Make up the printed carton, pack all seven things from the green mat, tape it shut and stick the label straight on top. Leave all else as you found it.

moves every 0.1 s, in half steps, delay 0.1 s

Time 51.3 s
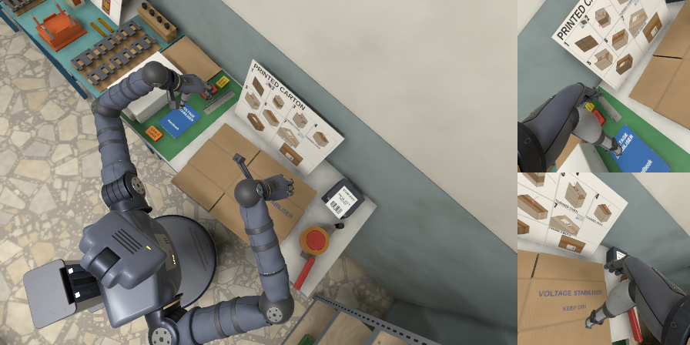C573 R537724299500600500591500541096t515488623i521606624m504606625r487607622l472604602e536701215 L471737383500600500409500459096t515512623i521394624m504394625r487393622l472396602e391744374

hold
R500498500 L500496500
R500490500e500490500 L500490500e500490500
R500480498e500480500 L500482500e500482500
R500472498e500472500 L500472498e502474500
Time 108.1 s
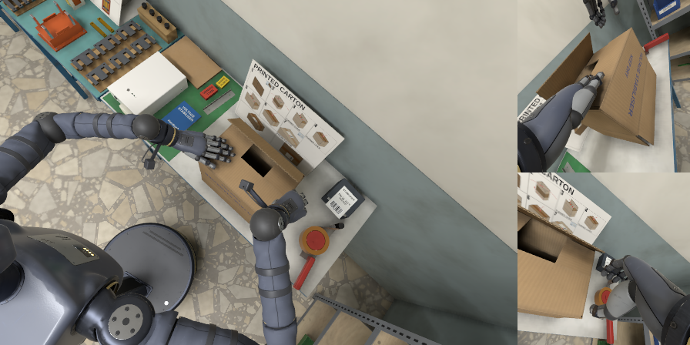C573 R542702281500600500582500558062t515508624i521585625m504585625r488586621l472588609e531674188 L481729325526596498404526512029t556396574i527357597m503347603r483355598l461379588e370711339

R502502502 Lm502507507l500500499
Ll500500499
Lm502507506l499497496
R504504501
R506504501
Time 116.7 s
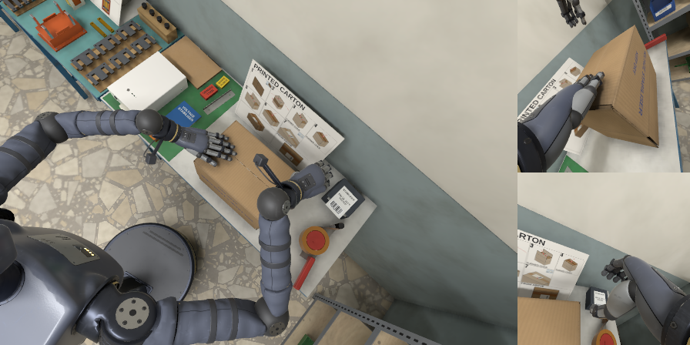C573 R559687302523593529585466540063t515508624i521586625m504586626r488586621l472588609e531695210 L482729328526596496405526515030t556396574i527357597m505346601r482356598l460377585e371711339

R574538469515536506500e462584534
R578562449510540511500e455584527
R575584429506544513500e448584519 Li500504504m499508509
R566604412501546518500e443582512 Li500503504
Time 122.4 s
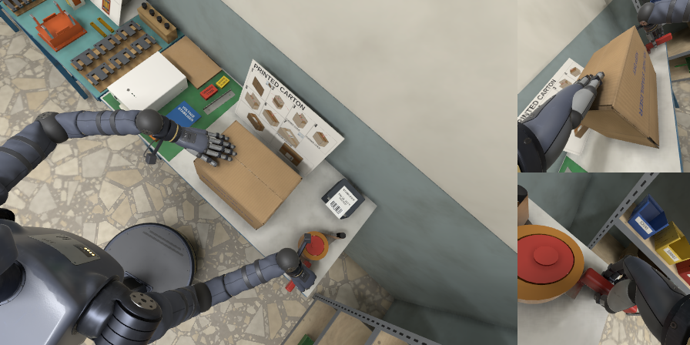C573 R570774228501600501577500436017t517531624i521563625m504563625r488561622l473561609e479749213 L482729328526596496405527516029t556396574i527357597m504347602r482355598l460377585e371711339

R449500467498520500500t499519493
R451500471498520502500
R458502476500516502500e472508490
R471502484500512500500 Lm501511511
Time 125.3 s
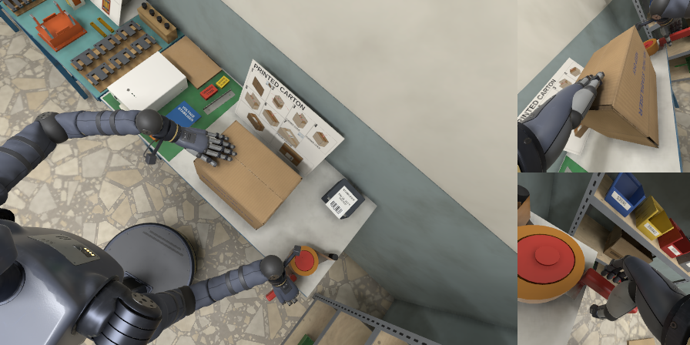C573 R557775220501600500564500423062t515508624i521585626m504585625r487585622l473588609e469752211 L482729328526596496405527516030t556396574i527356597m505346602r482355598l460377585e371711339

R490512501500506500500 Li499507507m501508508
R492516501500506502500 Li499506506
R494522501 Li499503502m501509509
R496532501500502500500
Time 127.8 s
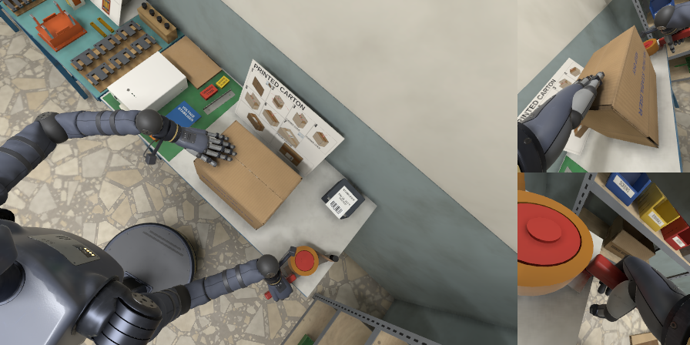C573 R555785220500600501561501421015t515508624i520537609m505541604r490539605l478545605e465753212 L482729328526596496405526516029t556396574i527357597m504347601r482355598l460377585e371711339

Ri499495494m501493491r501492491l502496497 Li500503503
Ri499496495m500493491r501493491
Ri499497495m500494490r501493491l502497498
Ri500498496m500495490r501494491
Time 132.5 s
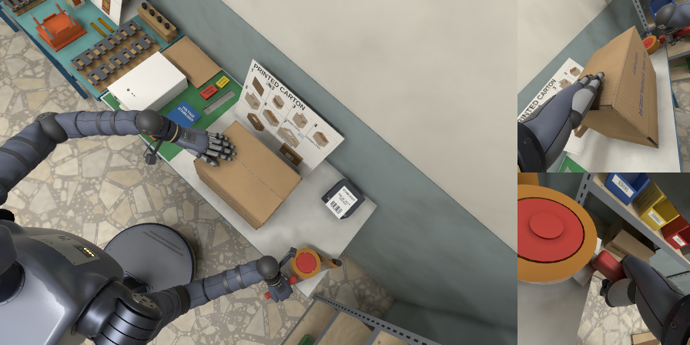C573 R555785219501600502560501420000t517557609i520537576m506533576r492528571l481535592e465753212 L482729328526596496405527515029t556396574i527357597m504347602r482355597l460377585e371711339

R499490504t509519487
R501478504t508519486l501501499 Lm501511511
R503464504t509519486m500501499 Lm500511511
R507448503498492500500r500500497l501501499e519496491 Li499504504
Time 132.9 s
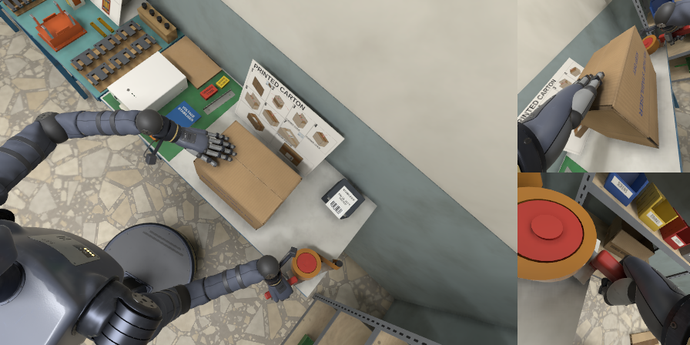C573 R555782220500600501560501420000t521559609i521538577m506532574r492529571l480536592e466753212 L482729328526596496405527515029t556396574i527357597m505347602r482355597l460377585e371711339

R513438506498480500500e526494482 Lm500510511
R520430513500468500500e531492479
R531424520502454502500e541488474 Li499504505m500510510
R538422523500444502500m500501499r500500497l501500499e550484469 Lm500509509
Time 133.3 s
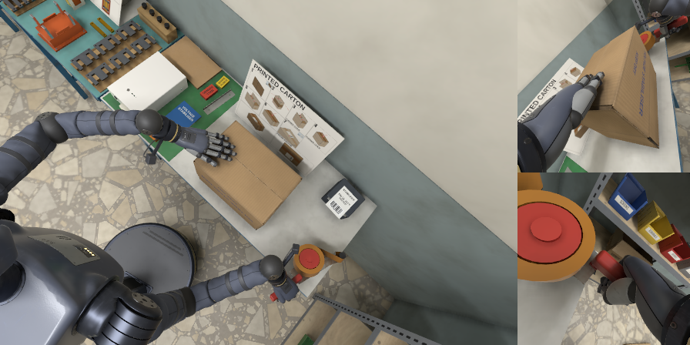C573 R558768221498600499574501433000t523559609i521539577m506533574r492529570l480536592e474751208 L482729328527596496405527516029t556396574i527357597m505347603r482355597l460377585e370711339

R540424525500440502500e554480468 Li499504504m500510509
R542424524500438502500l500501499 Li499503504m500509509
R546424522500436498500m500501499 Li499503503
R547426518497438496500m500502498
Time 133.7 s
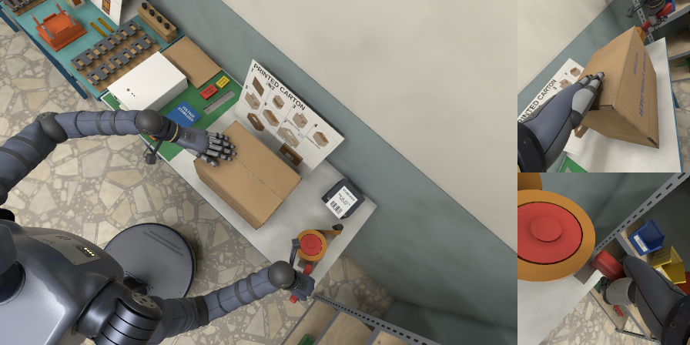C573 R567752226496600495596503473000t523559609i521539577m505534573r492530570l480537591e487745201 L482729328527596496405527516029t556396574i527357597m504347602r482355597l460377585e370711339

R546430514495440493500 Li500502503m500509509
R548436511494440489500 Li500503503
R551440507492442485500
R553442505489442481500
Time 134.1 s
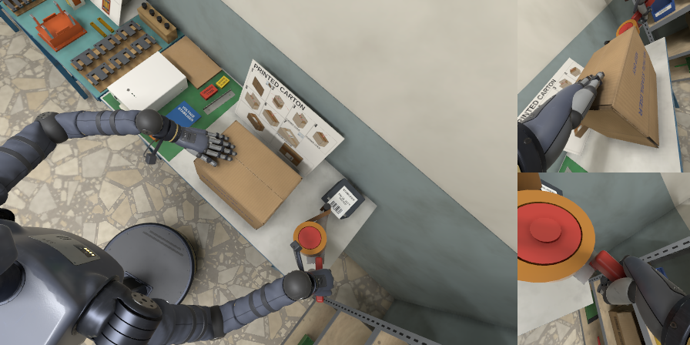C573 R577737229506599488598497520000t523559609i521539577m505535572r492530569l479538591e499736194 L482729328527596496405527516029t556396574i527357598m504347602r482355597l460377585e370711339

R551446505489442477500l500501499
R550446509488444475500
R547446516488446473500 Li500501501
R542446524488448471500 Li500501500m500509508
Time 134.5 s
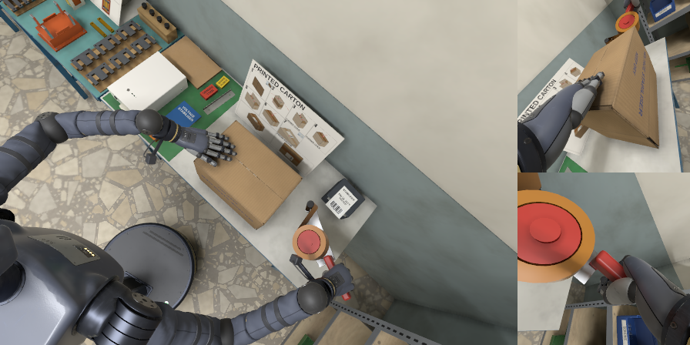C573 R588726230526595483582488556000t523559609i521539577m505535572r492530569l479538590e504730189 L482729328527596496405527515029t556396574i526358599m504347602r482355597l460377585e370711339

R537444535490448469500 Li500501500
R535442546489448467500 Li500501499m500508508
R530442552489448467500 Li500501499m501509509
R523440559491450465500 Li501500498
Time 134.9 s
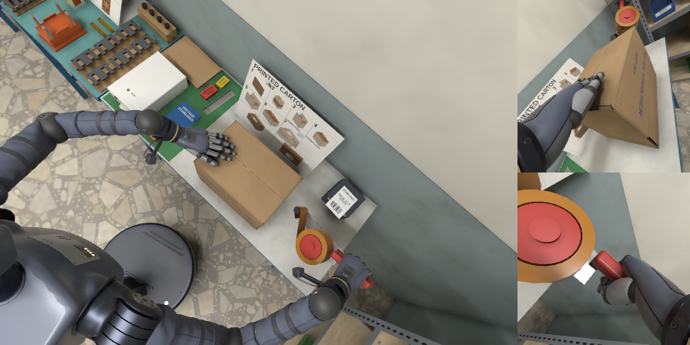C573 R598714237553584489549480585000t524559609i521539577m505535572r492530569l479539590e510723185 L482729328527596496405527516028t556396574i526358599m504347602r482355597l460377585e370711339

R513440563493450463500 Li501499497
R501442563493452463500 Li501498496
R489444562492454461500 Li501497495m500509509
R473444564494456458500 Li501497494
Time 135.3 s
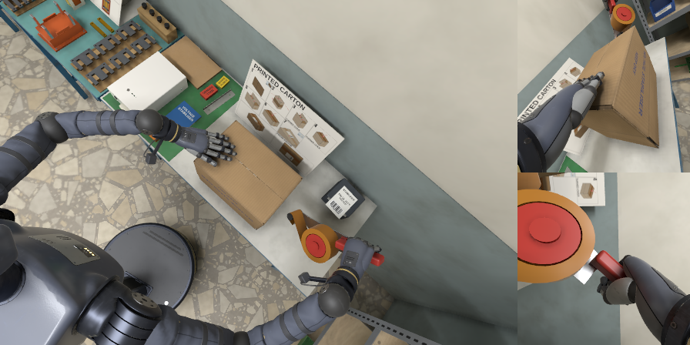C573 R602700251576564507508480598000t524559609i521539576m506535572r492530569l479539590e514717183 L482729328526596496405527515029t556396574i527357598m505347602r482355597l460377585e370711339

R459444564496458456500 Li501498495
R446444564496458454500 Li501497494
R435446566496458454500 Li501496493m500509510
R432448562498462454500 Li501497493
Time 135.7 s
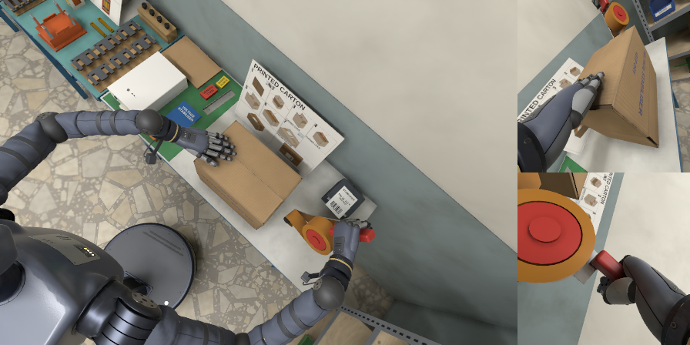C573 R592685268588531535466491594000t524559609i521539576m506535572r492530569l479539590e515715183 L482729328526596496405527516031t556396574i527354594m504346601r482355597l460377585e370711339

R437454555498466460500 Li500497493
R450464545497472468500 Li500497493
R468474531499480478500 L498512500i500499498r501501501
R482486519500488488500i499496497 Li500502503
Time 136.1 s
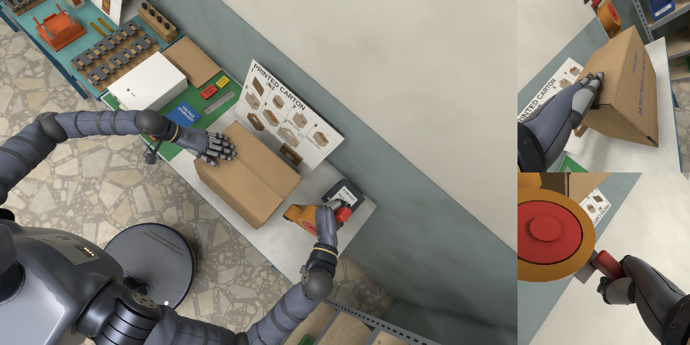C573 R579675280583507555445505583000t524559609i521539576m506535572r492530569l479539590e516715184 L482730328526596496405526516033t556396574i527352590m504345601r482355597l460377585e370711339

Ri499497497
Li500502502
R500498500498500502500t505517487 Li500502502
R500498500 Li500502502
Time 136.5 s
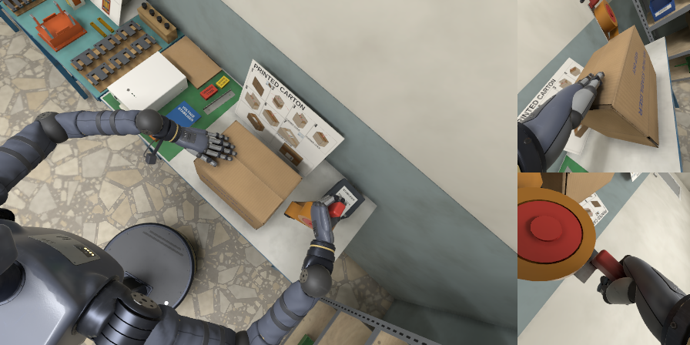C573 R577674281582503558442507581000t524560608i521540576m506535572r492530570l479539590e516715184 L482729328526596496405526515031t556396574i527354594m504346602r483355597l460377585e370711339

Li500502502m500509509
R500502502498502502500 Li500503502
R495508507496506503500
R488510512494512501500 Li500502501m501509509
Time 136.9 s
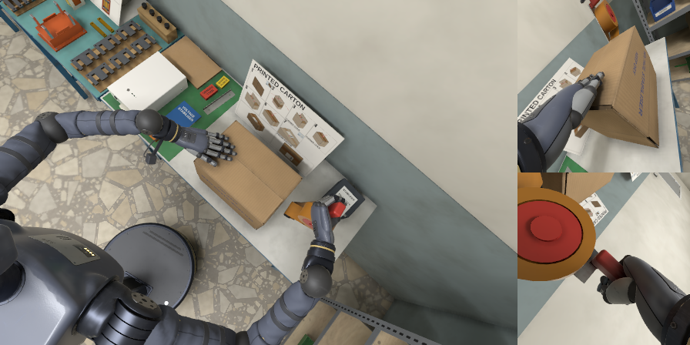C573 R577674281582504557443507582000t524560608i521540576m506535572r492530570l479539590e516715184 L482729328526596496405527515030t556396574i527356596m504347602r483355598l460377585e370711339

R482510515494514501500 Li500503502
R478508517494512501500 Li500502500
R476506519496508501500
R475502522498504500500 Li500500498
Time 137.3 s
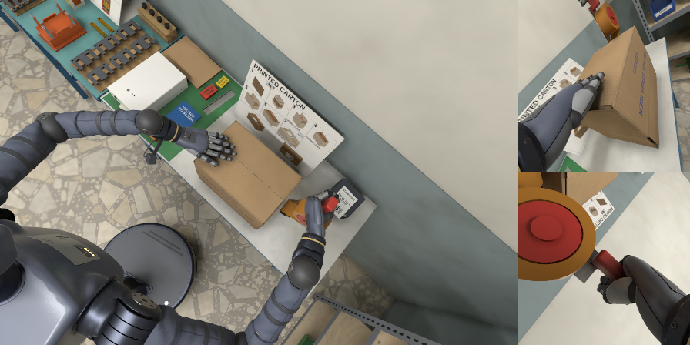C573 R573677284587506549451510586000t524560608i521540576m506535572r492530570l479539590e515716185 L482729328526596496405527515030t556396574i527355595m505347602r483355598l460377585e371711339

R473500524 Li500502499
R473494524498500500500 Li500502501m500509509
R478486519498500502500 Lr499500500
R486478514m500501499 Li500502503
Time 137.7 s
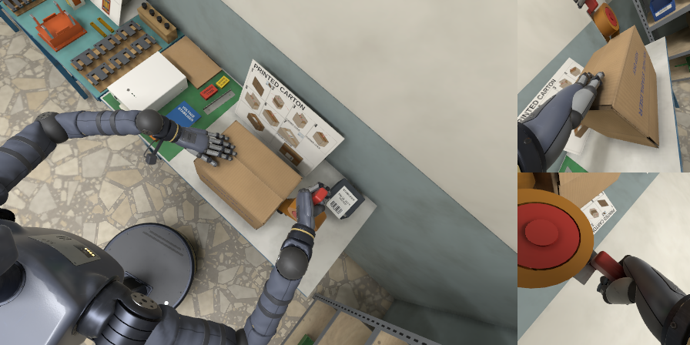C573 R569677288588504548452513587000t524560608i521540576m506535572r492530570l478539591e516715186 L482729328526596497405526515030t556396574i527356593m504346602r483355598l460377585e370711339

R489470508m500502498l500500499 Li500502504
R493466505e512490514
R495464505l500501499e512490514 Li500503504
R495466507503500508500l500501499e514484510
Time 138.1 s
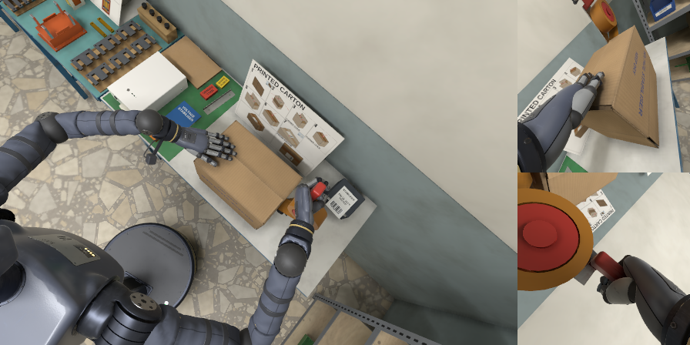C573 R568670289588504548452515586000t524560608i521540576m506536572r492530570l478540590e520711188 L482729328526596497405527515030t556396574i527355594m504347602r482355598l460377585e370711339

R491468509501500504500e515480508 Li500503504
R484472514498502502500e518476510 Li500503505m501509509
R475476522495502497500
R466482531491500491500
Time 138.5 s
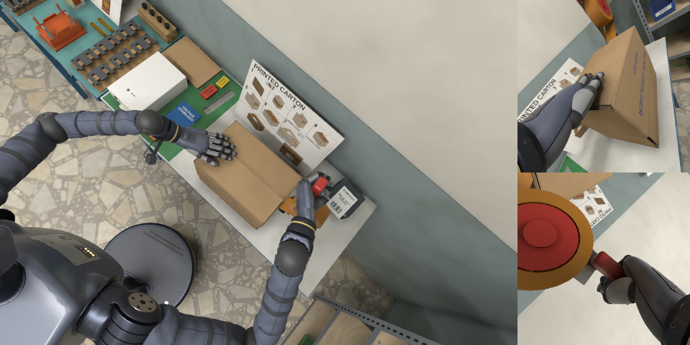C573 R566665291588503548453519586000t524560608i521540576m506536572r492530570l478541590e523706189 L482729328526596496405527515030t556396574i527355595m504347602r482355598l460377585e370711339

R457490538486500488500 Li500504505
R452496543484500486500
R448498548486500486500l500501499e515492552 Li499505506
R444500550486500488500
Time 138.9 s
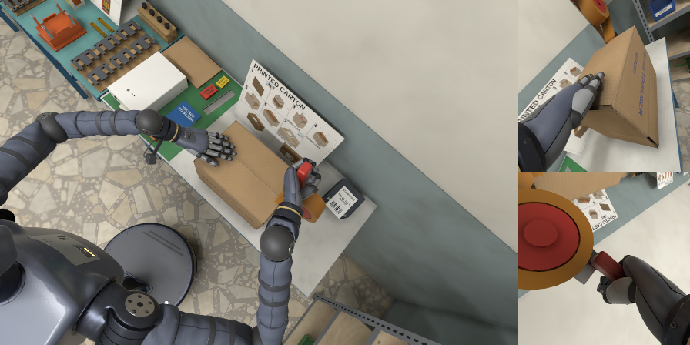C573 R557662299588496548457537582000t524560608i521540576m506536572r492531570l478541590e528698196 L482729328526596496405527515030t556396574i527356596m504347602r482355598l460377585e370711339

R441502555488500490500
R439502555491502493500 Li500504505
R441506553493502497500l500501499 Li500503503
R448510550495500497500
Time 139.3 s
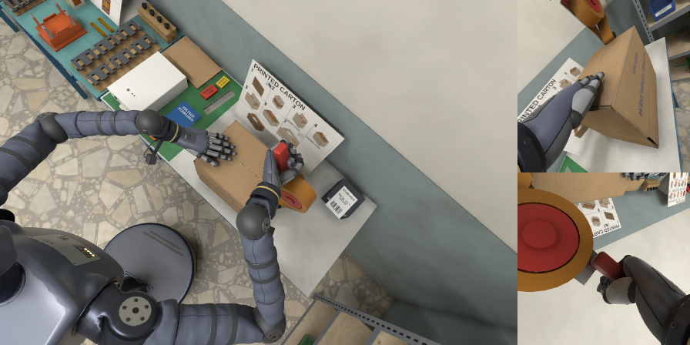C573 R544661309587491548462550578000t524560608i521540576m506536572r491531570l477542589e529699212 L482729328526596496405526515029t556396574i526357598m504347602r482355598l460377585e371711339

R456510545495500497500 Li500501501m501509509
R458510542495500497500 Li500503503
R456510543495500497500 Li500503503
R456510543495500497500
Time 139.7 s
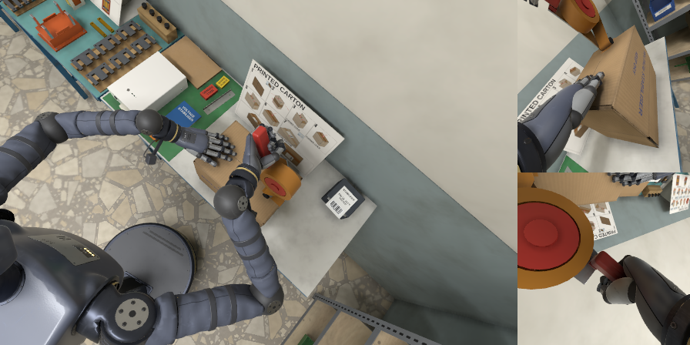C573 R534662318587488549465555576000t525560608i521540576m506536572r491531570l477542588e528700226 L482729328526596497405526515029t556396574i527357598m505346602r482355597l460377585e371711339

R458508542495500497500e482510561 Lm500509509
R463508538495500497500 L498508502i500502502
R472506530498500498500 L501498504
R482504519500500500500 L500486500499496508500m500509509
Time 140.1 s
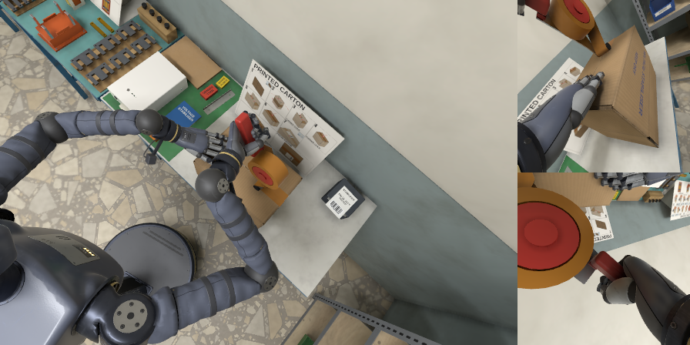C573 R526662325586487549467559573000t525560608i521540576m506536572r491531570l477542588e525700236 L482729328526597496405526516029t556396574i527358598m505347602r482355597l460377585e371710339

R493504509500500500500 L499476490501490506500e505480509
R498502502 L494478471501478504500i500498498m499506506
L486490445500462500500m499505504
L481502426502452498500i500498498m499494494
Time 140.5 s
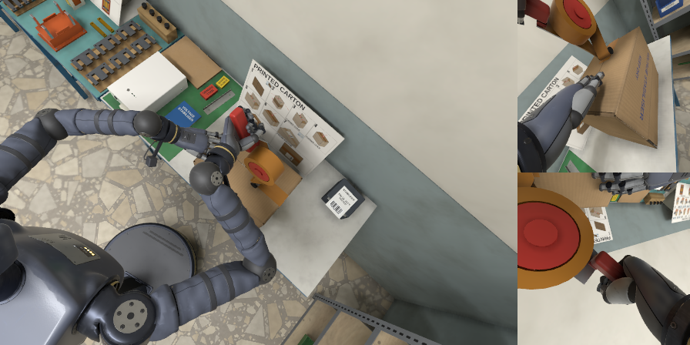C573 R524663328586487549468561573000t525560608i521540576m506536572r491531570l476542588e524700239 L482725325523597499403523507024t556396574i527359599m505355610r482355597l460377585e372708340

L479506420501448496500m500491491
L481508426501450494500
L488516443501462496500
L493526463500476498500
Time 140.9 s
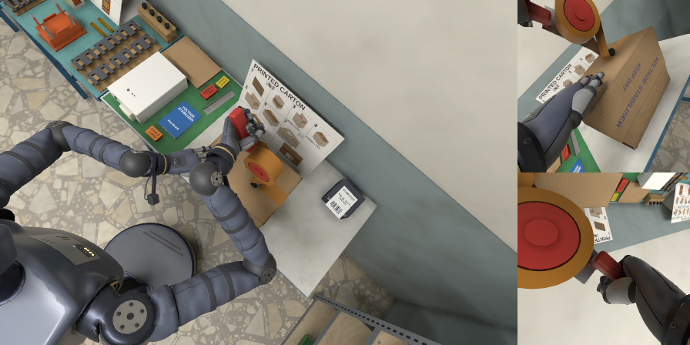C573 R524663328586487549468561573000t525560608i521540576m506536572r491531570l476542588e524700239 L477726310526596508408527471029t556396574i527357597m504348603r482355598l460377585e376717333

L496534484500488500500
L498532498
L498522500
Lm500502503r501502502
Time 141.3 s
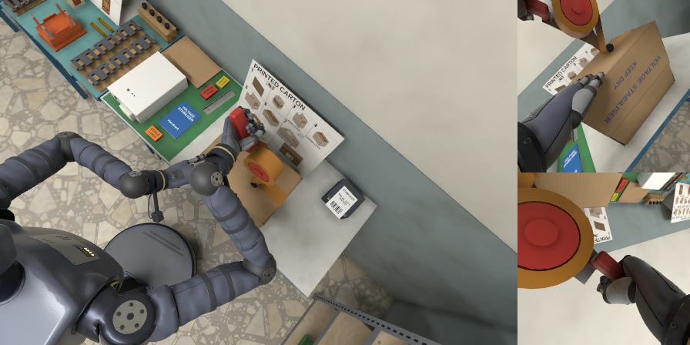C573 R524663328586487549468561573000t525560608i521540576m506536572r491531570l476542588e524700239 L476731305527595512413530461032t556396574i527355595m505344599r482354596l460377585e377723328

Lr501503503
L500512502i500503504m500504505
R497504505 Li500504504m499505506r500502503
R488504514
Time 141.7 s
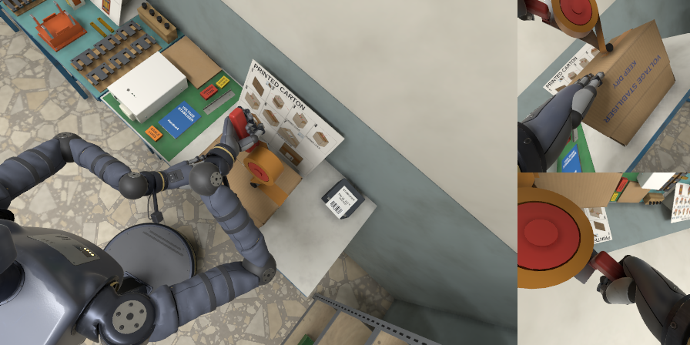C573 R524663328586487549468561573000t525560608i521540576m506536572r491531570l476542588e524700239 L476731305528595513413531461033t556396574i527354594m505343598r482353594l460377585e377723328

R477504523502500500500 Li500504505m500506507r501503504
R465506535502502498500 Lm500507508r501504505
R454506543501502496500 Li500504505m500507509
R450508545501502496500 Li500505505m500508509r501504505
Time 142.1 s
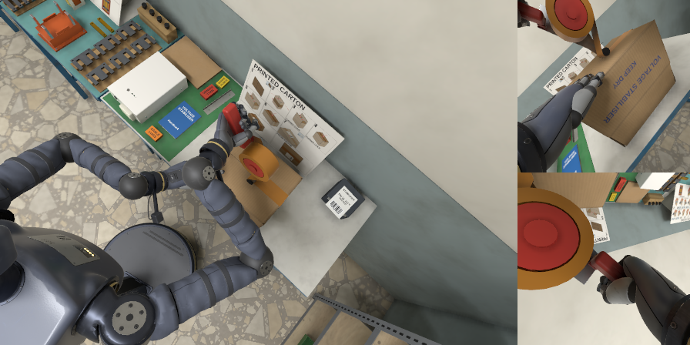C573 R517663333586485549470562573000t525560608i521540576m506536572r491531570l476542588e520700248 L476731305528595513413531461032t556396574i527355595m504344599r482354596l460377585e377723328

R452508545502502498500 Lm500507508r501504505
R454508545502502498500 Li500505505m500506507
R454508545502500498500 Lm500507507r501504504
R452508545502500498500 Li499505506r501504504
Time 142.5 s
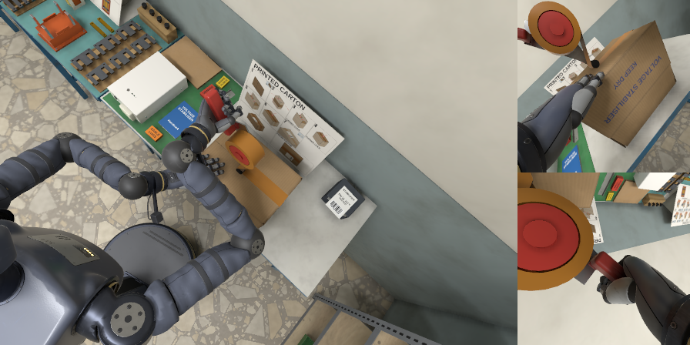C573 R507664342586482548473564572000t525560608i521540576m506536572r491531570l476542588e514699259 L476731305529595513413532461031t556396574i527356596m505345600r482354597l460377585e377723328

R452508545502500498500 Lm499507507
R452508547500500498500 Lm499508508
R452508545500500498500
R452508545500500498500 Lm499508509
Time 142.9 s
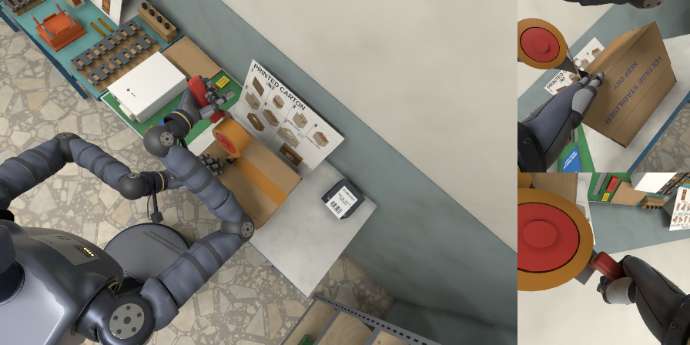C573 R497664351585480548475566571000t525560608i521540576m506536572r491531570l476542588e508697267 L476731305529595513413532461030t556396574i527357597m504346601r482355597l460377585e377723328

R454508545500500498500 Lm500508509
R454508545500500500500
R452508545500500500500
R454508545500500500500
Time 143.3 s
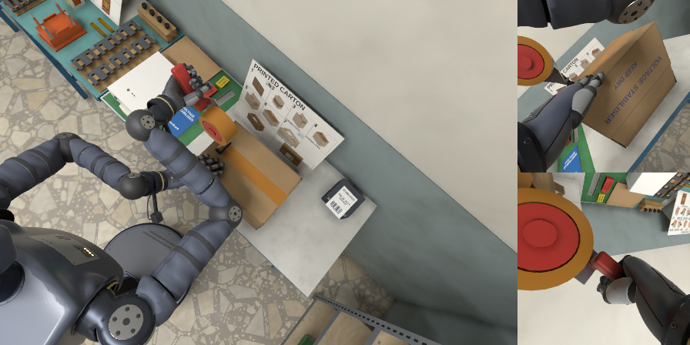C573 R487666360585478549478569569000t525560608i521540576m506536572r491531570l476542588e500695275 L476731305529595513413532462030t556396574i527357597m504346601r482355598l460377585e377723328

R456508543500500498500 Lm499509509
R457512540500500498500
R461516538497498496500 Li500504504
R466516533493498491500
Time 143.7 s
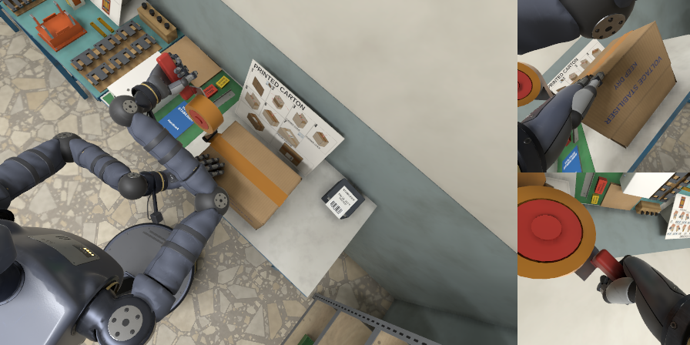C573 R476668370584477549480571568000t525561608i521541576m506536572r492530570l476542588e488693283 L476731305529595513413532462030t556396574i527357597m504346601r482356598l460377585e377723328

R473518524490500489500e478490513
R486510512e491488507 Li499503504
Lr501502502
Lm499509509
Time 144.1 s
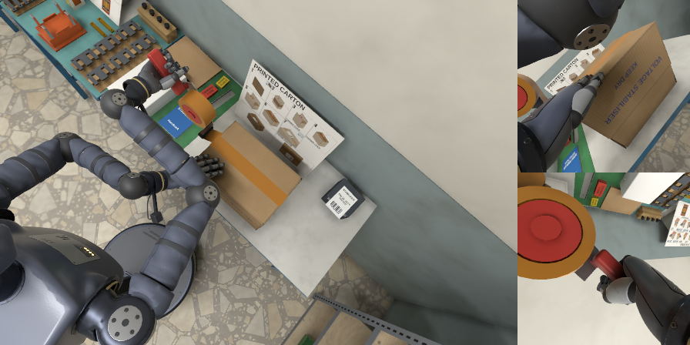C573 R471671374583474550484574565000t525561608i521541576m506536572r492530570l477542588e485691285 L476731305529595513413532462030t556396574i527357597m505346601r483356598l460377585e377723328

hold
R500504502493500493500 Li499504504
R497518505481506480500e497470508
R497526505476508473500e498452512
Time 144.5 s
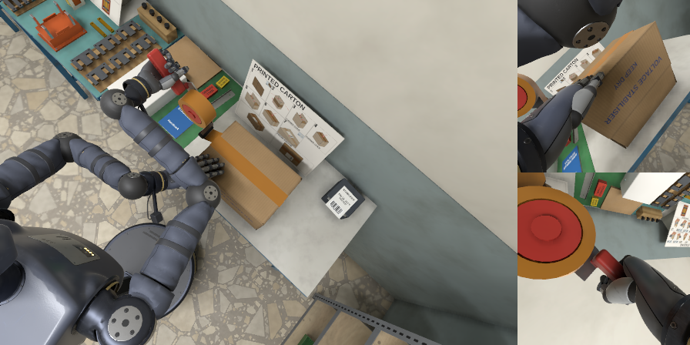C573 R471672374582473550487577563000t525561608i521541576m506536572r492530570l477542588e485688286 L476731305529595513413532462029t556396574i527357597m504346602r482356598l460377585e377723328

R500524502479506477500e503462506 Li499503503m499509510
R508518497484502486500e504484501
R511508492489500491500e510494497 Li499503503
R515504490491500493500e513498494 Lm499508509
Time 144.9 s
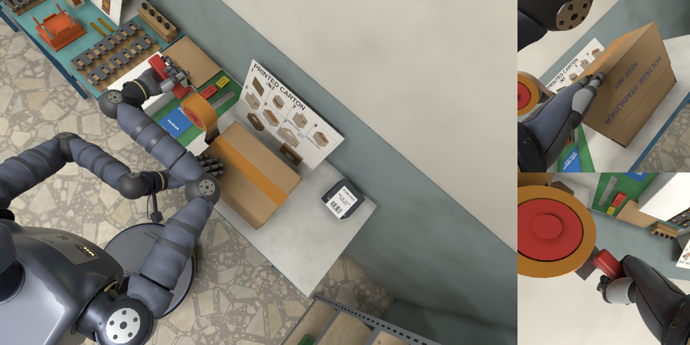C573 R471676374580467551501585553000t525562607i521541576m506536572r492529570l477542588e486684287 L476731305529595513413532462030t556396574i527357597m504346602r483356598l460377585e377723328

R517504490e513500494 Lm499508508r500501502
R517510492e515502492
R513518494 Li499503503
R511524494 Lm499510510r500501501
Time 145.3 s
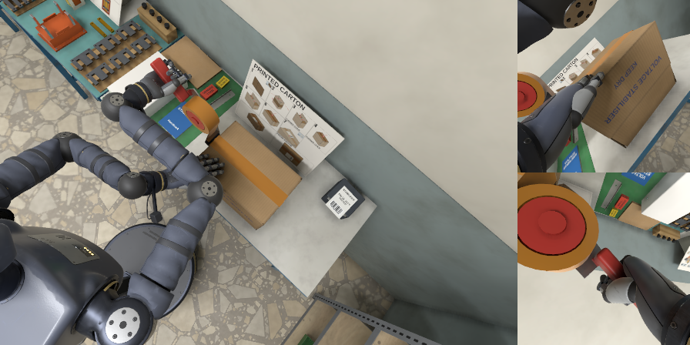C573 R472678373580467550501585553000t526562607i522541576m506535572r492529570l477542588e487684286 L476731305529595513413532462030t556396574i527357597m505346601r483355597l460377585e377723328

R510526497491498493500 Lr500501501
R508524499 Li499503504
R508522499 Li499504504m499511510
R508518497 Li499503504
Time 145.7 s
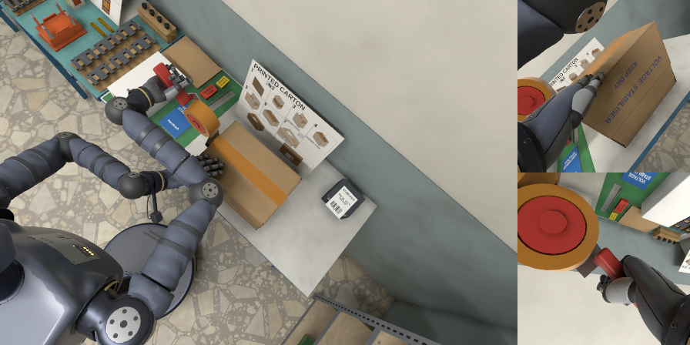C573 R472683373580468550501585553000t526562607i522541576m506535572r492529570l477542588e487688285 L476731305529595513413532462030t556396574i527356597m505346601r483355597l460377585e377723328

R510510497 Lm498511511
Lm498511511
R508500497 Lm498512512
Li499503503m499511511
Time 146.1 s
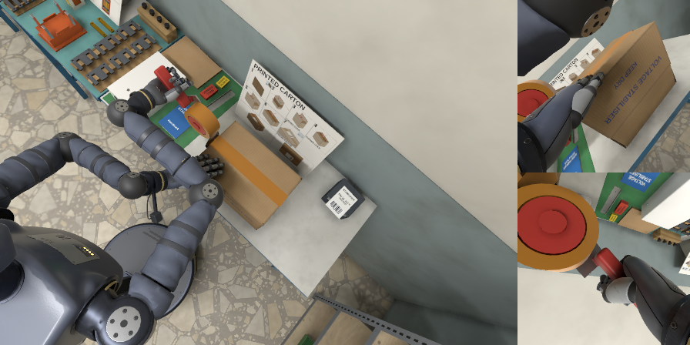C573 R472685373580468550501585553000t526562607i522541576m506535572r492529570l477542588e488689285 L476731305529595513413532462030t556396574i527356597m504346601r482355597l460377585e377723328

R513496494493498495500 Lm499512512r500501501
R524484484500498502500
R533474475507496507500 Li499503503
R536470471508496511500 Lr500502501
R537470473508498511500
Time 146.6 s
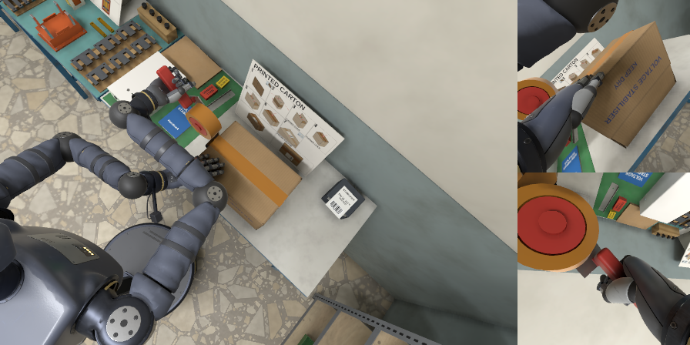C573 R476682369583470548494580559000t526562607i522541576m506535572r492529570l477542588e493689282 L476731305529595513413532462030t556396574i527357597m504346601r482355597l460377585e377723328

R537472475510498511500
R531476477507498509500 Lr500503503
R520484487 Lr500502502
Lm499512512
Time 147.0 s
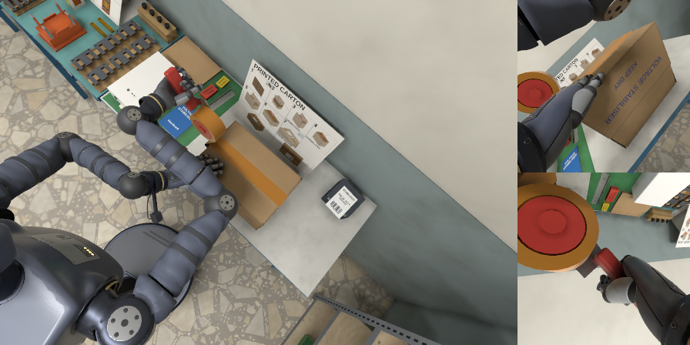C573 R481677365586475545486573567000t526562607i522541576m506535572r492529570l477542588e498690278 L476731305529595513413532462030t556396574i527357597m504346601r482356597l460377585e377723328

Lm499512512r500502502
hold
R502496502493498495500 Lr500501502
R493492509495498497500
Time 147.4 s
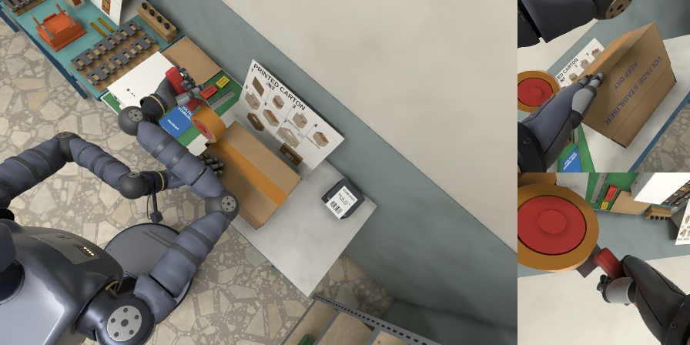C573 R482677364586476545485572567000t526562607i522541576m506535572r492529570l477542588e498690278 L476731305529595513413532462029t556396574i527357597m504346602r482356597l460377585e377723328

R484486516498498498500 Lr501502503
R481476521498498500500 Lm499512512r501501502
R482460517501498504500 Li500502503
R497436505503498508500r500500497 Lr501501501
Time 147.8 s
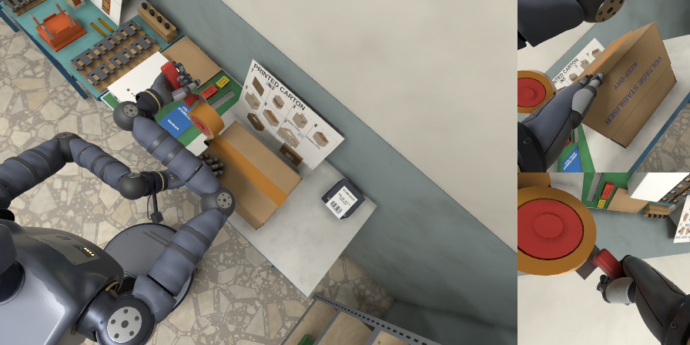C573 R478673368586476545484571568000t526562607i521541576m506536572r492529569l477542588e494687282 L476731305529595514413532462029t556396574i526357597m504346602r482355598l460377585e377723328

R515418490505498509500 Lr501500500
R535412477503500510500r500501496 Li500502502
R554424468502504512500 L498512502r500501501
R577446461498506514500 L493504505r500501501
